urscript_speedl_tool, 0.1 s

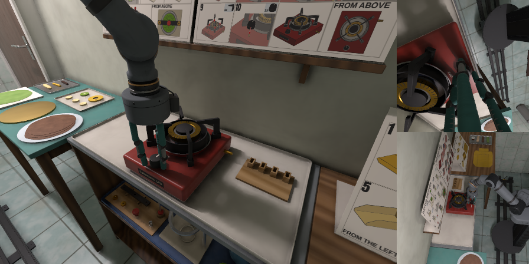R -116 347 382, -1 100 0, -23 0 -97, 48. Base. Camera 434, 0 56 83, 100 0 0

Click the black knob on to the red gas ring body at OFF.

speedl(in_tool([-0.006, 0.013, -0.095, 0.00, 0.00, 0.00]), a=5)
rq_move(160)
set_base([0.000, 0.000, 0.00])
